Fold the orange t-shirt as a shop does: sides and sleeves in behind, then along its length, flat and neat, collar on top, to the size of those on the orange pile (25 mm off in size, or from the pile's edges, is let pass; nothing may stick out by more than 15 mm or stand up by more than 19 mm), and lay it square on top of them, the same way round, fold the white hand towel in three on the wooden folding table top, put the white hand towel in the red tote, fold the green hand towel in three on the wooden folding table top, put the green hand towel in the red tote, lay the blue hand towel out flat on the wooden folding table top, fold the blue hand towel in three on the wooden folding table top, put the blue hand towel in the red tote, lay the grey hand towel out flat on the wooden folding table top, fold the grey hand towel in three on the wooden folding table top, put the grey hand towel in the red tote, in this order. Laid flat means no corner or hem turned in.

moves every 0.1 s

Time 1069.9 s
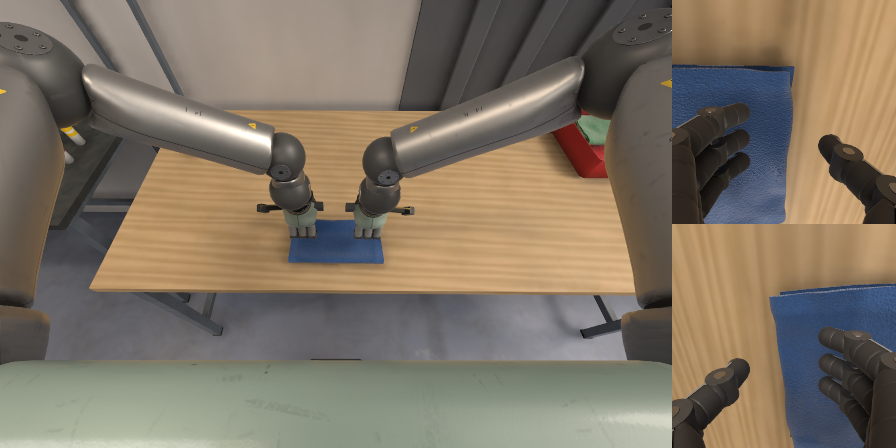C558 R520651351500592539498539408056t500463645i523536647m500536646r477536647e578538319 L480651353501593537502463593055t500537645i523465647m500464647r477465647e419540319 E500557

R500499516 L500499516 B483501500
R500499516 L500499516 B482500500
R500499517e496500501 L500499517 B482500500
R501499517 L501499517 B482500500
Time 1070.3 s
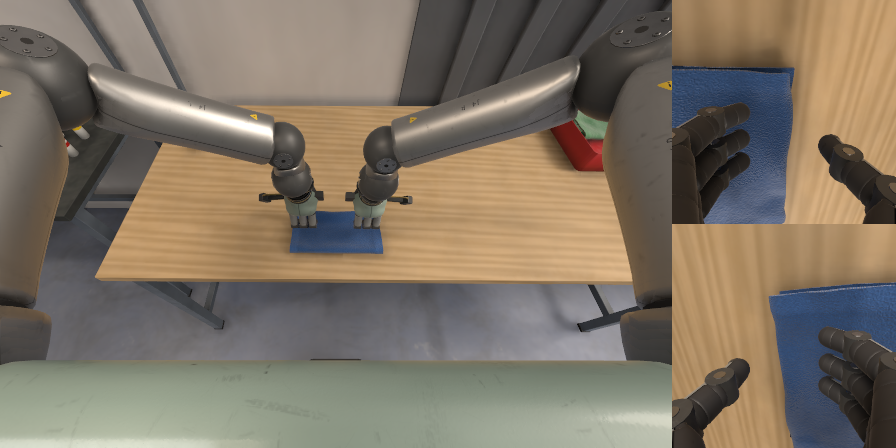C558 R521651359500592539498539408056t500463645i523536647m500536646r477536647e577538319 L480651360501593536502464593055t500537645i523465647m500464647r477465647e420541319 E500557

R501499516 L501499516 B483500500
R500500516 L500500516 B483500500
R500499517 L500499517 B483500500
R500499516 L500499517 B483500500
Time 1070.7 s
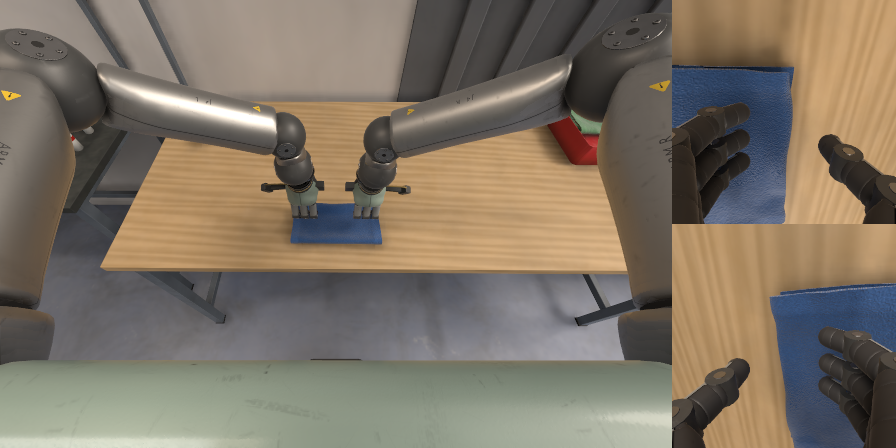C558 R521651366500592539498539408056t500463645i523536647m500536646r477536647e576539319 L480651368501593537502463593055t500537645i523465647m500464647r477465647e422542320 E500557

R500499516 L500499515 B483500500
R500498516 L500499515 B483501500
R500499515 L500499515 B483501500
R500499515 L500499515e510500502 B483500500
